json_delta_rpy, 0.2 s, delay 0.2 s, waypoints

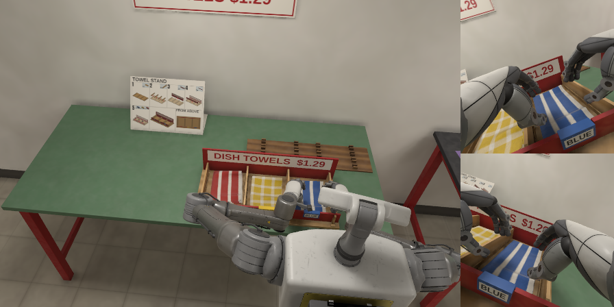R 593 -76 121, 37 36 -86, 92 0 40, 50, tips 13 17 134, 24 84 135, 7 84 135, -12 84 131. L 591 28 121, 36 -36 -86, -92 1 -39, 50, tips 13 -18 134, 25 -84 135, 7 -83 135, -11 -84 131. Base. Camera -454 265 1363, 71 6 -70, 9 -100 1

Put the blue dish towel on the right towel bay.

{"right": {"position": {"x": -7.5, "y": -0.7, "z": 21.4}, "grip": 0.49, "thumb": {"thumb_x": -0.5, "thumb_y": -0.7, "thumb_z": -0.8}, "index": {"index_x": 0.0, "index_y": 0.1, "index_z": 0.0}, "middle": {"middle_x": -0.7, "middle_y": -0.1, "middle_z": -0.4}, "ring": {"ring_x": 0.6, "ring_y": -0.9, "ring_z": 0.2}}, "left": {"position": {"x": -7.2, "y": 2.1, "z": 21.3}, "thumb": {"thumb_x": 0.2, "thumb_y": -0.1, "thumb_z": 0.0}, "index": {"index_x": 0.0, "index_y": -0.1, "index_z": 0.0}, "middle": {"middle_x": 0.0, "middle_y": 0.4, "middle_z": -0.7}, "ring": {"ring_x": 0.0, "ring_y": -0.1, "ring_z": 0.0}}, "base": {"forward": 0.1, "left": -0.5, "turn_left": 0.0}}
